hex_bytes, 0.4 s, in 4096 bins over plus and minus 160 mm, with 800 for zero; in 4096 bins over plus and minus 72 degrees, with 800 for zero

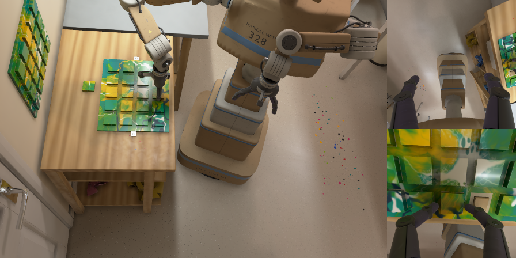R 22 1290 806, 0 100 -1, -4 1 100, 52, tips 0 -34 146, 0 34 147. L 360 1033 621, 0 100 0, -95 0 31, 126, tips 0 75 146, 0 -74 147. Base. Camera 1328, 12 89 44, 99 -14 0

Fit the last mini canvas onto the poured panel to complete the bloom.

B1885D7228008008009368008008008008008008007FD800800800800000800800800800800800800800800
